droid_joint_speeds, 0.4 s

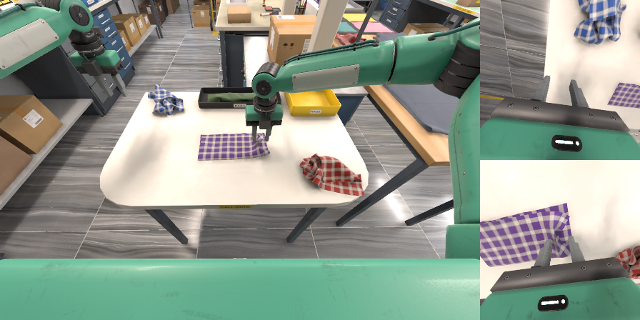R joints 107 24 -114 98 104 -71 67, 577 -73 43, -1 0 -100, 4 -100 0, 34. L joints 102 52 -93 77 95 -98 25, 672 415 160, 0 0 -100, 0 -100 0, 41. Torso joints 524. Base. Head 0 52. Camera 131 2 488, 61 0 -79, 0 -100 0

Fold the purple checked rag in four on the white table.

[-0.05, -0.04, -0.01, 0.00, -0.05, 0.04, 0.04, 0.72, 0.00, 0.00, 0.00, 0.00, 0.00, 0.00, 0.00, 0.63, 0.000, 0.000, 0.000, 0.000, 0.00, 0.00]
